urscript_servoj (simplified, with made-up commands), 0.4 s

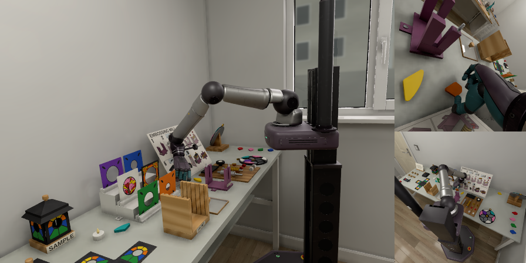R joints -21 79 -41 72 -102 -83 9, 555 82 20, 14 10 -99, -58 82 0, 28, tips 16 18 106, 16 77 107, 7 44 74, -10 40 66, -21 39 60. Torso joints 775. Base. Camera 258 1208 485, 18 -97 -18, -98 -17 -6
servoj([-0.3740, 1.3825, -0.7172, 1.2644, -1.7749, -1.4465, 0.1545])
rq_move(182)
set_thumb([0.016, 0.018, 0.106])
set_index([0.016, 0.077, 0.107])
set_middle([0.007, 0.044, 0.074])
set_ring([-0.010, 0.040, 0.066])
set_little([-0.021, 0.039, 0.060])
set_torso([0.775])
set_base([0.000, 0.000, 0.0000])

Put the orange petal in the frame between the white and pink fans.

servoj([-0.3686, 1.4148, -0.7033, 1.2450, -1.7618, -1.4264, 0.1487])
set_thumb([0.016, 0.017, 0.106])
set_index([0.016, 0.076, 0.107])
set_ring([-0.010, 0.041, 0.065])
set_little([-0.021, 0.039, 0.059])
